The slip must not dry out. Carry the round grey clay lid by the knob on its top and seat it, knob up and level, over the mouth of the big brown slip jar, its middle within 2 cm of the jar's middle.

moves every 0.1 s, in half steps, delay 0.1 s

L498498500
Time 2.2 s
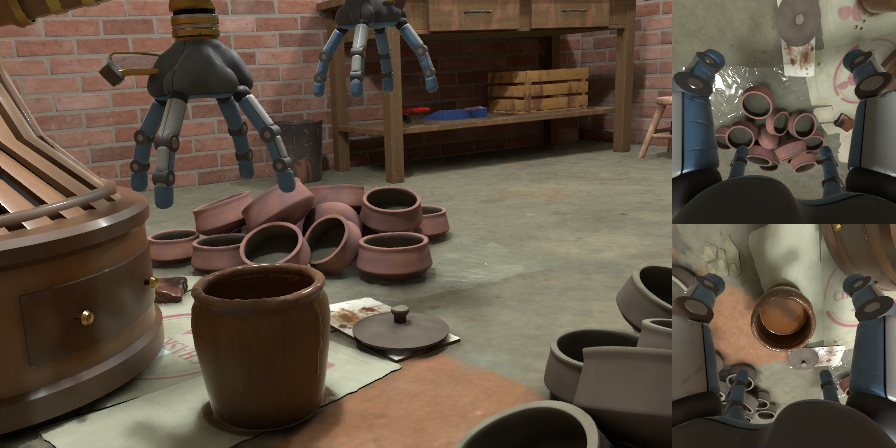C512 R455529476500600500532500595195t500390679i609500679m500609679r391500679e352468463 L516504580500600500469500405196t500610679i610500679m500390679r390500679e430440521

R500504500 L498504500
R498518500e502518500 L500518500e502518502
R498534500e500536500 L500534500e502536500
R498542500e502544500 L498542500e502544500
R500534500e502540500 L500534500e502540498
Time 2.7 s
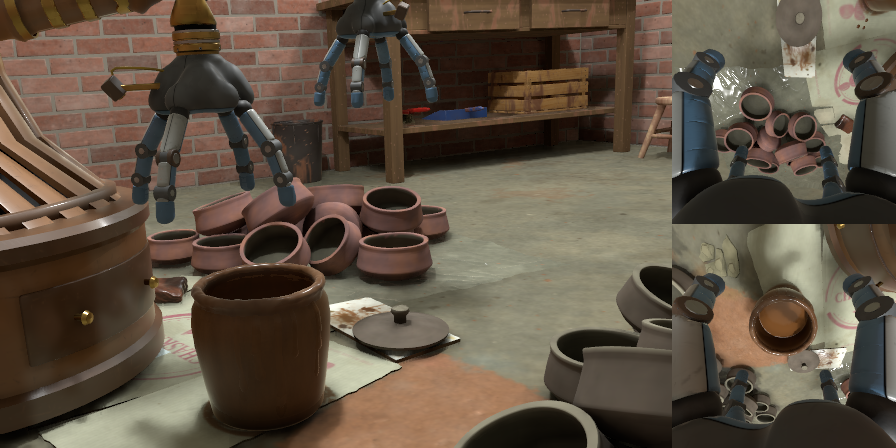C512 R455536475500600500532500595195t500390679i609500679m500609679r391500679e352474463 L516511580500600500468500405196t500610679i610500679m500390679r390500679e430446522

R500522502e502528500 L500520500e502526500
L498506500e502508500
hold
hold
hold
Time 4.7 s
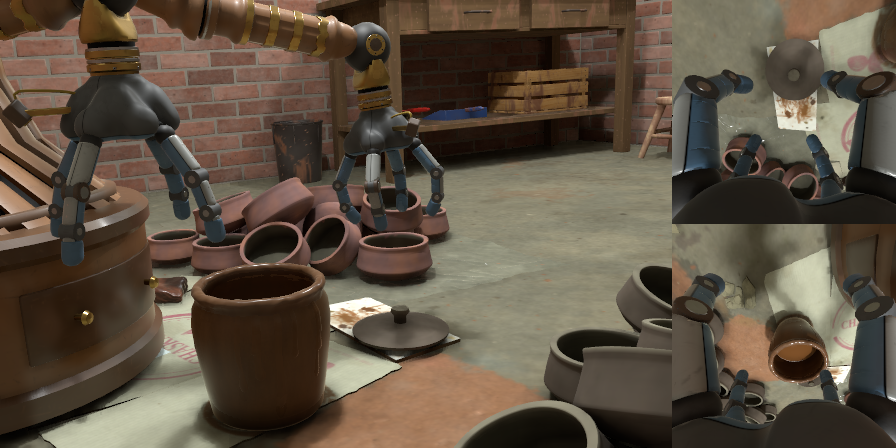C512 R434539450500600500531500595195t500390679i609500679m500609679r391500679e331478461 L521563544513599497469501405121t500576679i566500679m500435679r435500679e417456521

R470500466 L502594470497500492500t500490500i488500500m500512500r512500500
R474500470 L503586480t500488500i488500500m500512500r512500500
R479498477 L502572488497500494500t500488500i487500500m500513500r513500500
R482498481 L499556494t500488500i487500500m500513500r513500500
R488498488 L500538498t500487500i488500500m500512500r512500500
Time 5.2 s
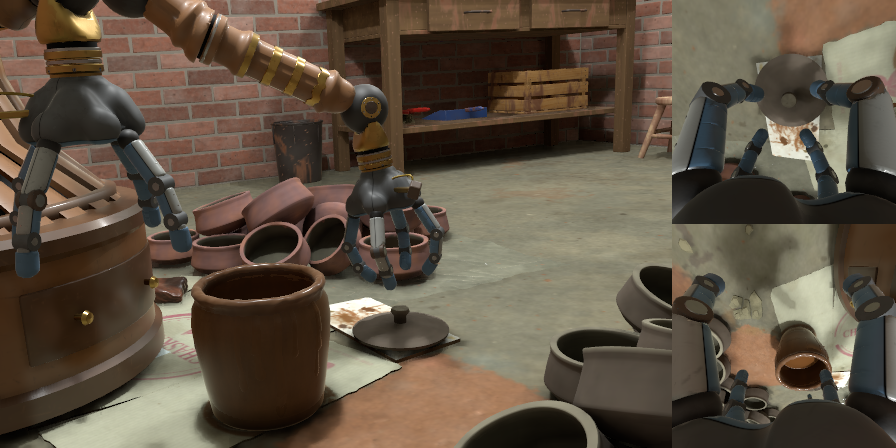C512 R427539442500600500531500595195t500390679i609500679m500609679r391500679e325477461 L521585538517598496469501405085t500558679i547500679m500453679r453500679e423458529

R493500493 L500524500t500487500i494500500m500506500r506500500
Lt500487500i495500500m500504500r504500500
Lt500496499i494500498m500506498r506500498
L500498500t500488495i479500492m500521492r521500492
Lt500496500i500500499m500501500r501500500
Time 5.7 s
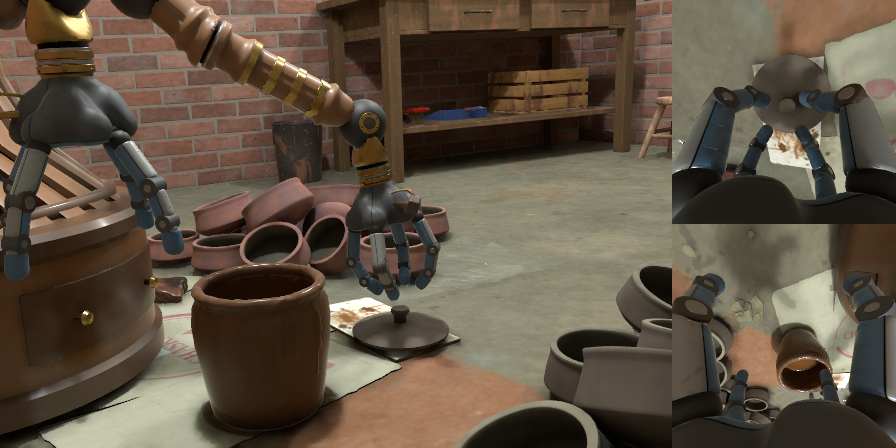C512 R426539441500600500532500595195t500390679i609500679m500609679r391500679e325477461 L521588538518598495469501405056t500542678i533500677m500467677r467500677e424459531

Lt500491498i492500497m500508497r508500497
Lt500504502i511500504m500489504r489500504
L500504500t500501501i504500502m500496502r496500502
L500512500t500501502i506500503m500493503r493500503
L500524502t500500501i502500501m500498501r498500501
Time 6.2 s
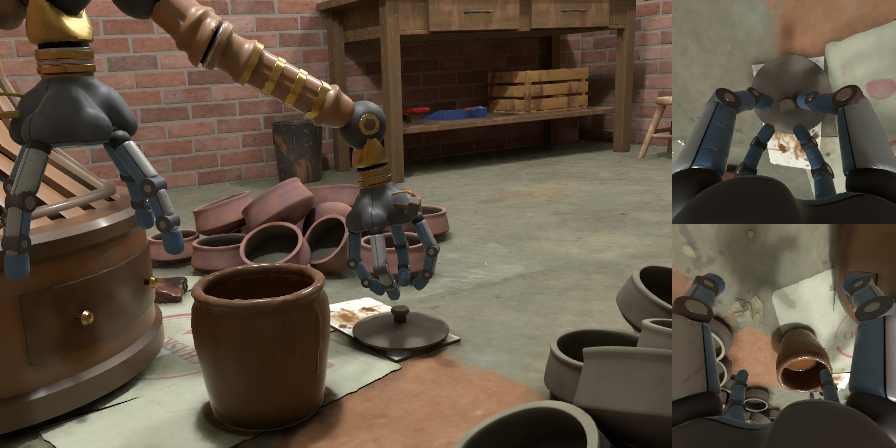C512 R426539441500600500532500595195t500390679i609500679m500609679r391500679e325477461 L521589538518598495469501405054t500538679i536500678m500464678r464500678e425459532

L500538502t500497499i495500499m500505498r505500498
L498544502t500498500i499500500m500502500r502500500
L500538500t500497499i498500499m500503499r503500499
L500528500t500495499i494500498m500506498r506500498
L500518500t500497501i497500501m500503501r503500501
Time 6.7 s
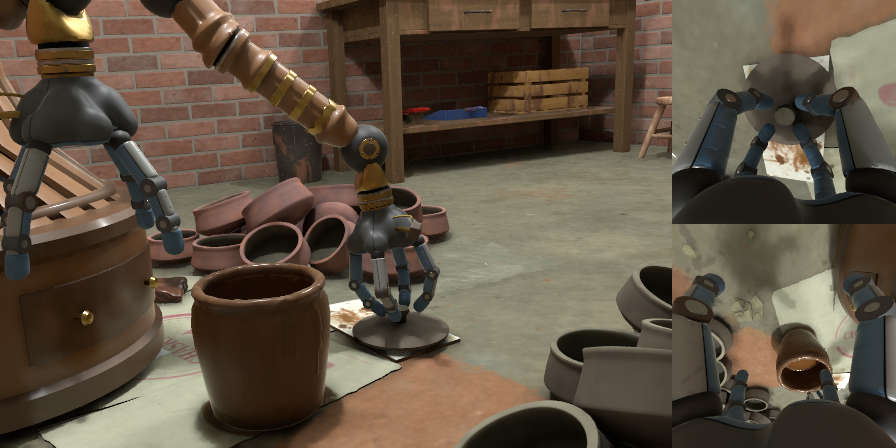C512 R426539441500600500532500595195t500390679i609500679m500609679r391500679e325477461 L521600539517598495469501405047t500534678i533500677m500468677r468500677e435458542

L498508500t500497501
L498502500t500497501i499500502m500501502r501500502
Lt500495500i496500500m500504500r503500501
Lt500495500i495500500m500505500r504500501
Lt500495500i495500500m500505500r505501500
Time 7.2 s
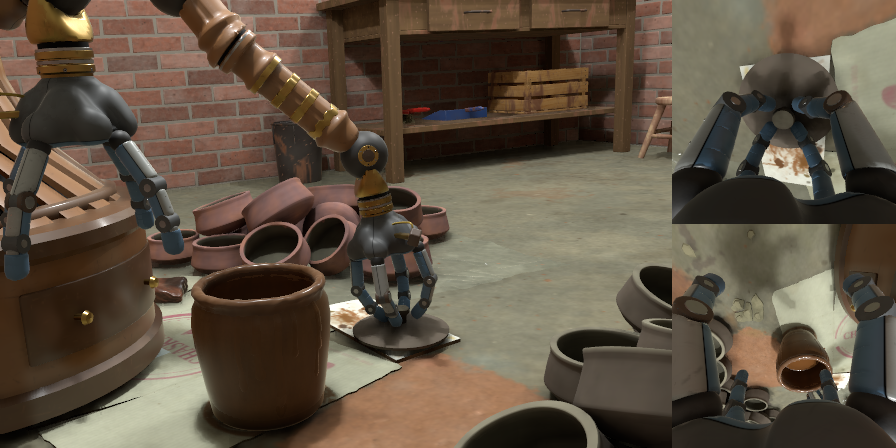C512 R426539441500600500531500595195t500390679i609500679m500609679r391500679e325477461 L521601538517598495469501405036t500528679i528500679m500472679r472500679e436457544

Lt500495500i495500500m500505500r505500500
Lt500495500i500500499m500505500r506500500
L500500502t500495500m500506500r505500500
Lt500500499m500506500r506500500
Lt500500499m500501499r506500499
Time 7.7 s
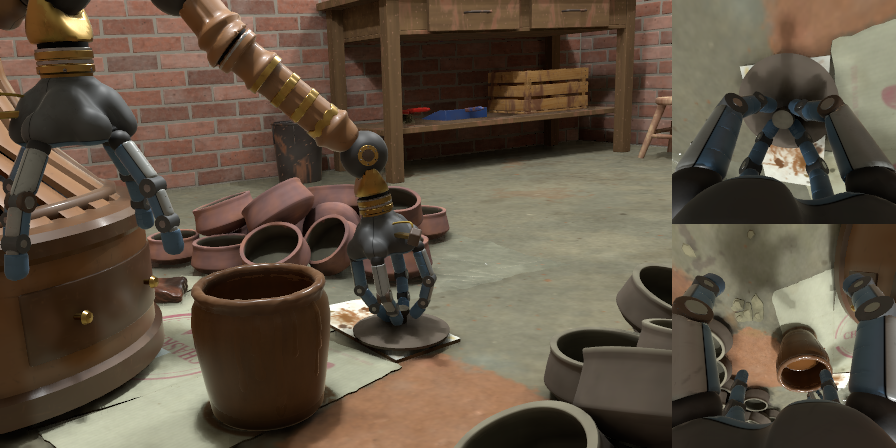C512 R426539441500600500532500595195t500390679i609500679m500609679r391500679e325477461 L521601538518598495469501405026t500523680i528500679m500478680r479500679e437457544

Lr506500500
Lt500496499i497500499m500506497r504500498
Lt500492496i490500496m500514494r509500495
L502492500t500489495i486500494m500518492r512500492
L500478500t500489494i485500492m500518491r514500491
L500458498t500489494i485499492r514500491e459502446
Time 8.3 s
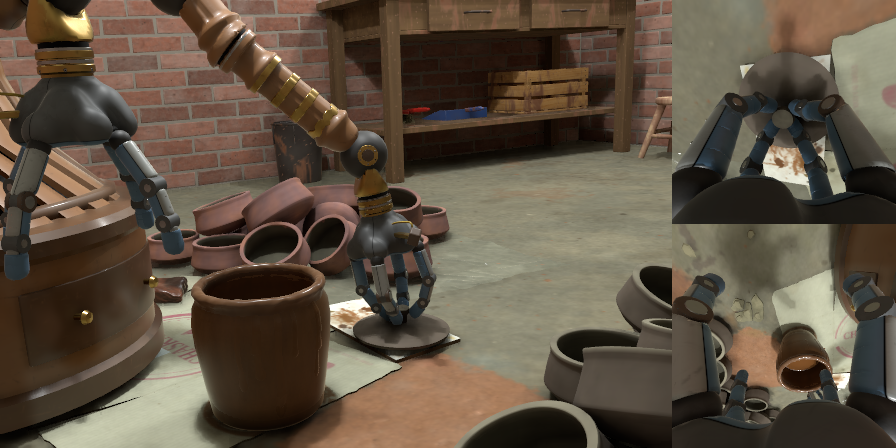C512 R427539441500600500531500595195t500390679i609500679m500609679r391500679e325477461 L521600539518598495469501405023t500522679i526500678m500480679r482500678e434458541

L499438496r514499492e450500439
L495422493t500489494i484500492m501518490r515499491e444500442
L491418493t500488494i483500491m501520489r517500491e443500448
L488412488e445498448
L480404481e441496447
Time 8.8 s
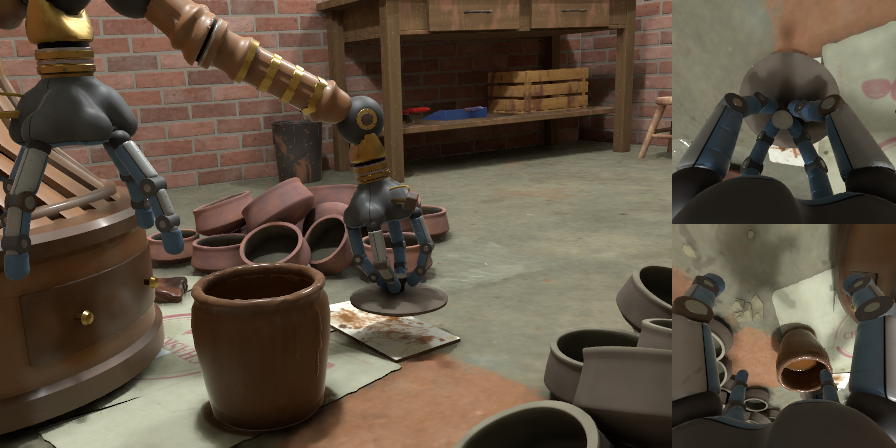C512 R426539441500600500532500595195t500390679i609500679m500609679r391500679e325477461 L520582537518598495469501405022t500522678i526500678m500481679r483500678e417458525

L474400472e439492447
L468402465
L462410456
L453418449502500502500
L445428442
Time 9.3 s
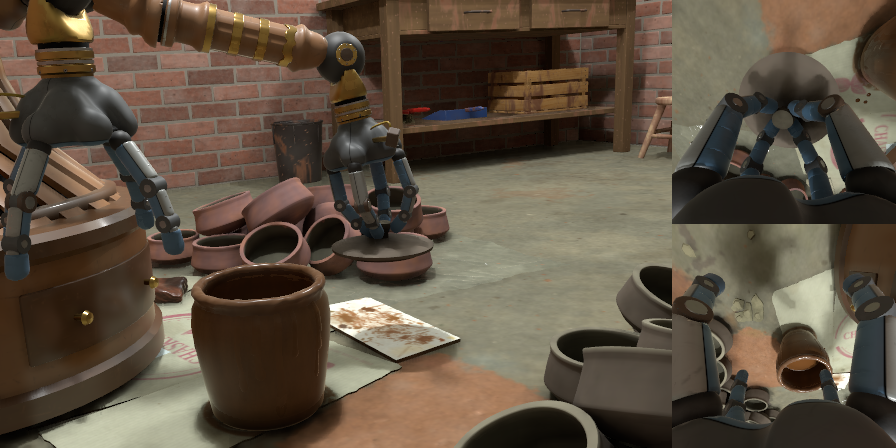C512 R426539441500600500532500595195t500390679i609500679m500609679r391500679e325477461 L511556528519598495469501405022t500522678i526500678m500481679r483500678e398456511

L438440435
L433454430
L430466426
L428478423
L426488423
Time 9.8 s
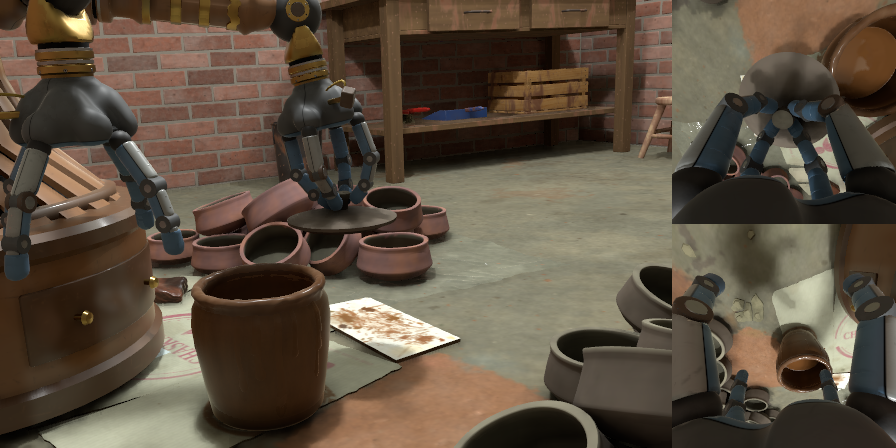C512 R426539441500600500532500595195t500390679i609500679m500609679r391500679e325477461 L494543509519598495469501405022t500522678i526500678m500481679r483500678e378450502

L426500421
L428510423
L433518430
L442520439
L452522453
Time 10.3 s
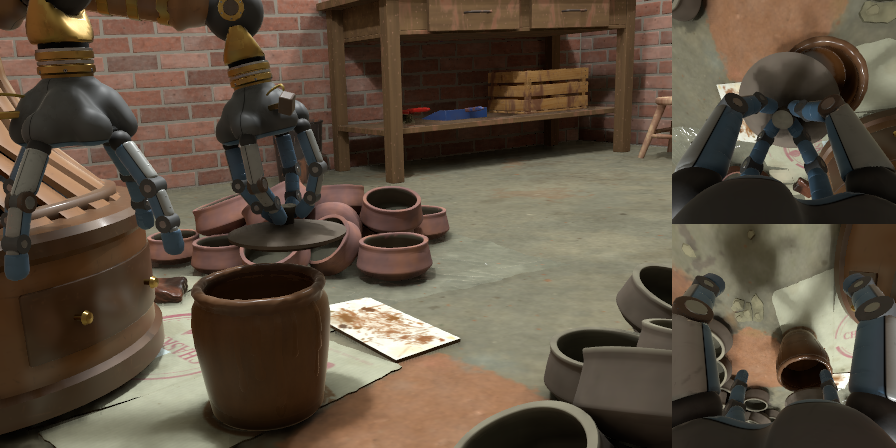C512 R426539441500600500532500595195t500390679i609500679m500609679r391500679e325477461 L475545489518598496469502405022t500522678i526500678m500481679r483500678e362445498

L463524463
L475520476
L486516488
L495508495
Li482499491m502519490r516499491
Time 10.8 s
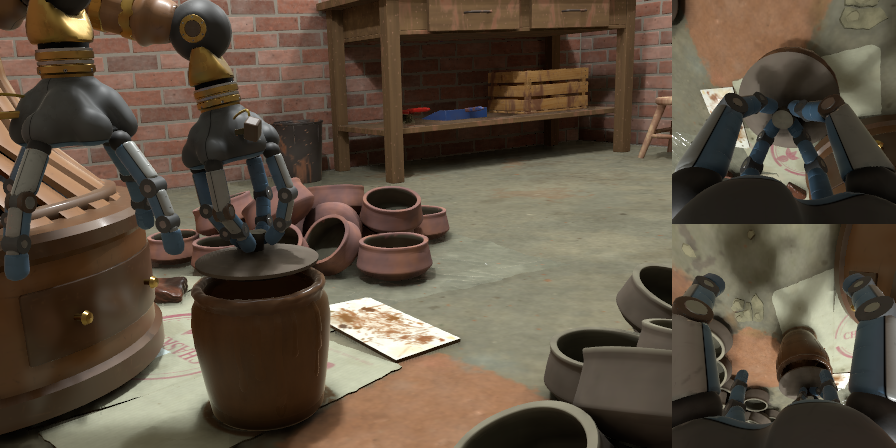C512 R426539441500600500532500595195t500390679i609500679m500609679r391500679e325477461 L467552482518598496469502405022t500522678i526500678m500481679r483500678e359444498

hold
hold
hold
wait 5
L500500502
L500504502
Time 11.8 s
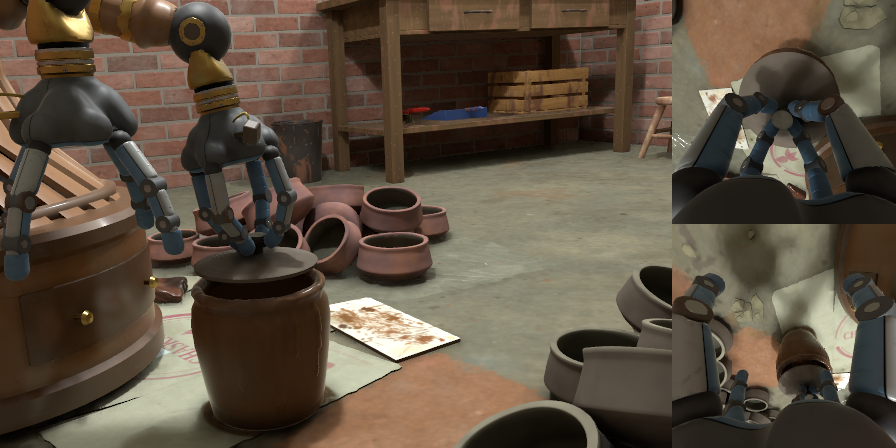C512 R426539441500600500532500595195t500390679i609500679m500609679r391500679e325477461 L467552482518598496469501405022t500521678i526500678m500481679r483500678e359444498

L500506500
L500506500
L500506500
L498506502
L498506502
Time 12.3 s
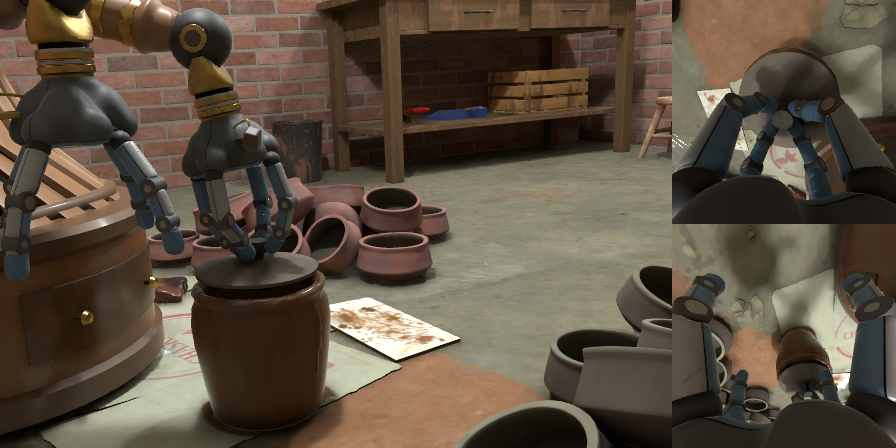C512 R426539441500600500532500595195t500390679i609500679m500609679r391500679e325477461 L467554481518598496469501405022t500521678i526500678m500481679r483500678e360445499

L500508502
L500508500
L500506500
L500504502
L500506502
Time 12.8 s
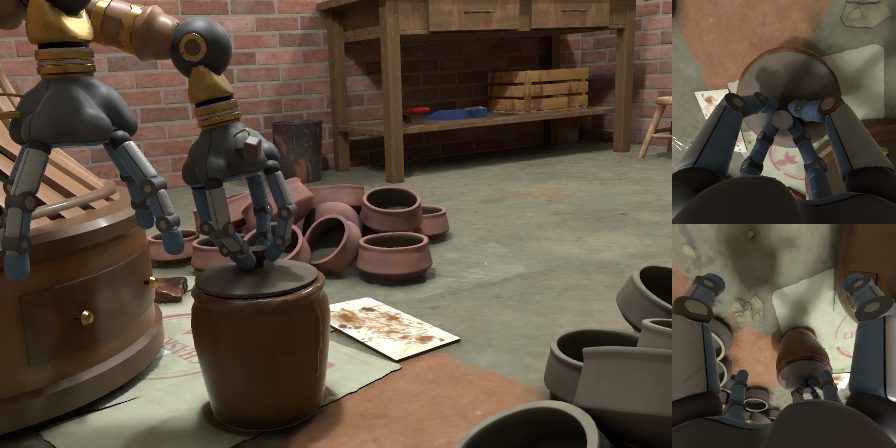C512 R426539441500600500532500595195t500390679i609500679m500609679r391500679e325477461 L467557481518598496469502405022t500521678i526500678m500481679r483500678e361446500

L500506500
L500496500
hold
L500498500
hold
hold
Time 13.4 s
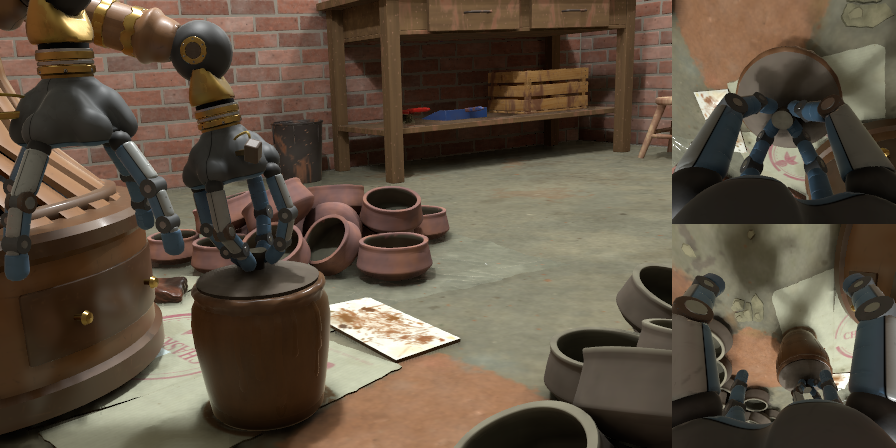C512 R426539441500600500532500595195t500390679i609500679m500609679r391500679e325477461 L467557482518598496469501405021t500521678i526500678m501481679r483500678e361446500

hold
L500498502t501490495i484500492m502517491r513500493
Lt500496498i493500497m501507496r506500497
Lt500501500i501500500m500499500r499500500
L500500500m500499500r499500500
L500500500t500501500i501500500m500499500r498500500
Lt500502500i502500500m500498500r497500500
Lt500504499i504500499m500495499r494500500
Lt500510500i510500500m500487499r484500501
Lm500489500r481500501
Li505500501r482500501
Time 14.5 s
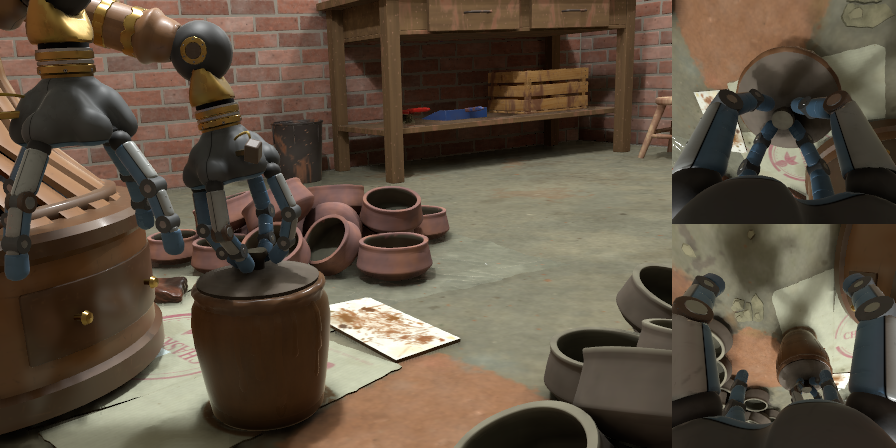C512 R426539441500600500531500595195t500390679i609500679m500609679r391500679e325477461 L467557482518598496469501405044t500532678i536500678m500469679r471500677e361446500

Lt500502500i501500501m500496500r486500501
L500494502t500507500i505500501m500493500r484501501
L500486502t500511501i510500501m500489500r481501501
L498472500t500510500i508500500r492500501
L498458500t500505500i504500500r502500501
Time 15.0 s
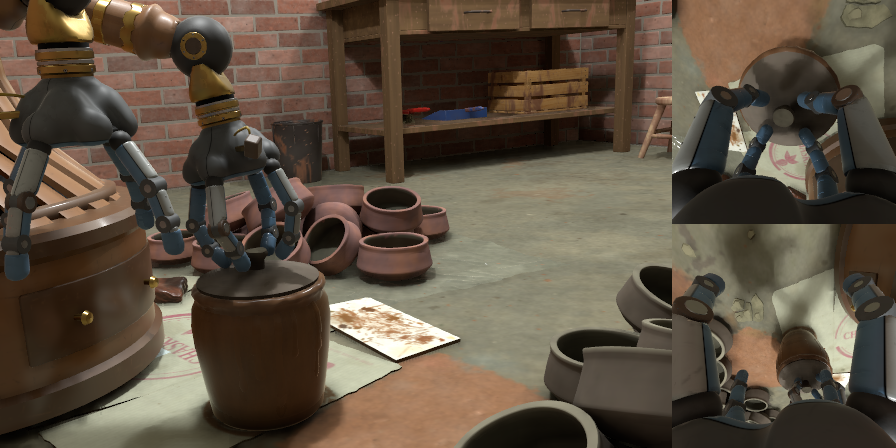C512 R426539441500600500532500595195t500390679i609500679m500609679r391500679e325477461 L467554482518598496469501405066t500543679i544500679m500458679r448500678e360445499

L500444500r507500501
L500432500r506500500
L500432500
L500440500
L500454500
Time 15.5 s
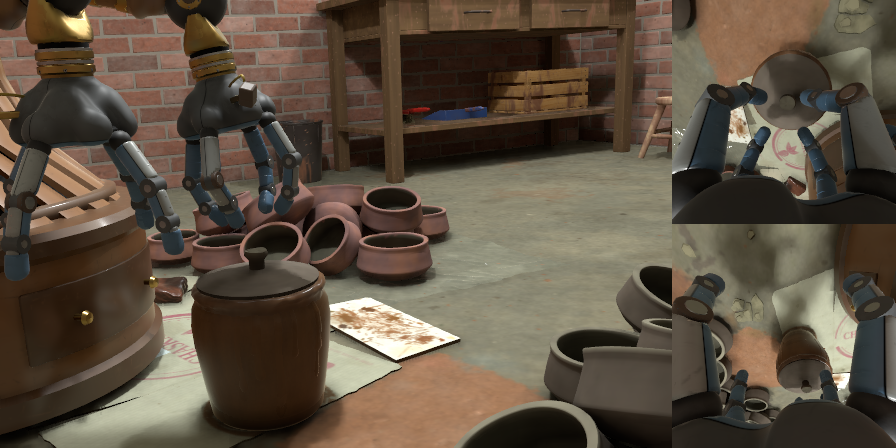C512 R426539441500600500532500595195t500390679i609500679m500609679r391500679e325477461 L467538481518598495469501405070t500545679i545500679m500456679r455500679e355439495

L500470502
L500484502
hold
hold
L500500500
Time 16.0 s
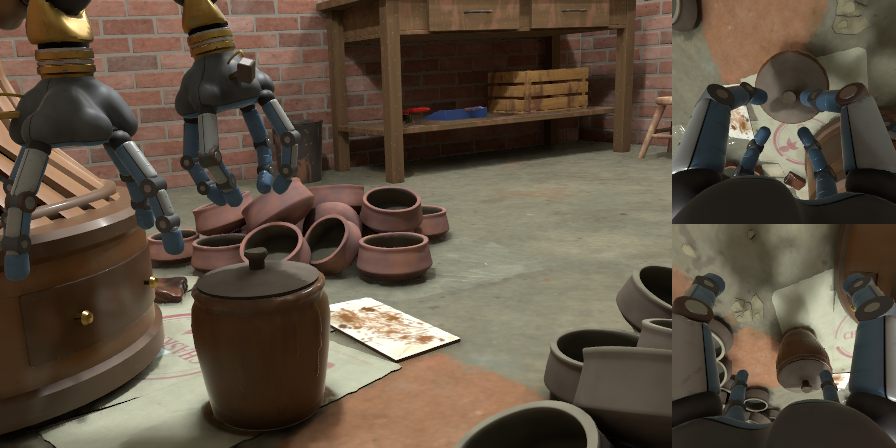C512 R426539441500600500532500595195t500390679i609500679m500609679r391500679e325477461 L467533482518598496469501405070t500545679i545500679m500456679r455500679e355438493

hold
hold
hold
hold
hold
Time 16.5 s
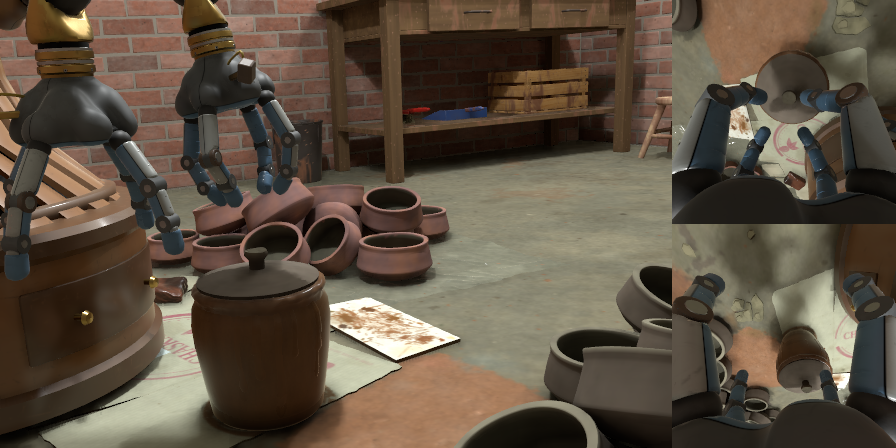C512 R426539441500600500532500595195t500390679i609500679m500609679r391500679e325477461 L467534482518598496469501405070t500545679i545500679m500456679r455500679e355438493

hold
hold
hold
hold
hold
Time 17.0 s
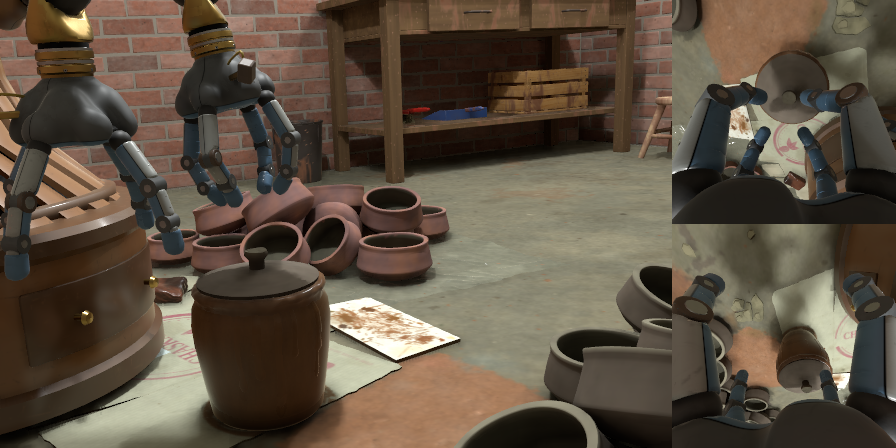C512 R426539441500600500532500595195t500390679i609500679m500609679r391500679e325477461 L467534482518598496469501405070t500545679i545500679m500456679r455500679e355438493

done
